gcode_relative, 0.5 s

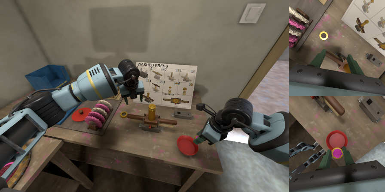R 478 -173 921, 13 23 -97, 86 -51 0, 35. L 615 150 971, 24 2 -97, 38 -92 8, 68. Base. Camera 177 15 1369, 77 14 -63, 18 -98 0

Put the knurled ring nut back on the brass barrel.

T1 G91 G1 X0.0 Y0.0 Z0.0 A0.0 B0.0 C0.0 S22.1
T2 G91 G1 X23.9 Y74.7 Z-73.8 A-1.9 B9.9 C12.5 S67.8
